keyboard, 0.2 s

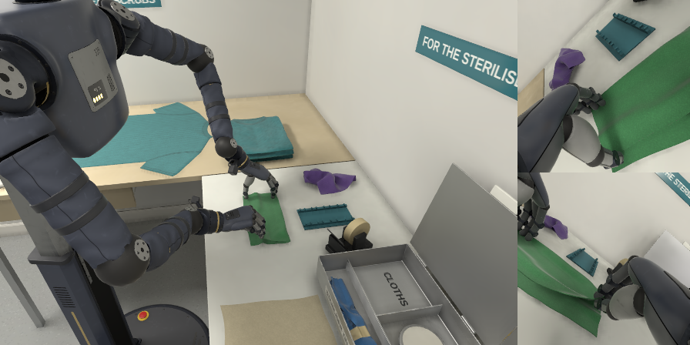R -10 718 763, 54 82 17, 78 -57 25, 0, tips 14 39 125, 21 50 125, 4 49 126, -12 47 122, -27 48 109. L -6 745 964, 0 100 0, -100 0 -8, 79, tips 15 0 124, 21 -93 126, 4 -95 125, -13 -95 122, -28 -96 107. Base. Camera 1611, -1 56 83, 100 1 0

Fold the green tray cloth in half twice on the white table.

R> a2 f3 s1 L> a3 x1
